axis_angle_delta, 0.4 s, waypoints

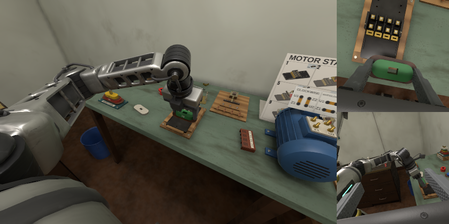R 352 -154 380, -10 99 -7, 99 10 -3, 110. L 442 188 123, 37 1 -93, 3 -100 0, 69. Base. Head 33 39. Camera 112 46 410, 65 42 -63, 54 -84 0

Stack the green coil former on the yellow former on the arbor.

right position: 0.0 0.0 0.0
left position: 0.2 16.2 0.0; rotation: 0.85 0.33 0.41 0.2; gripper: 5.9
base: 0.0 0.0 0.0
head: -0.1 -0.1
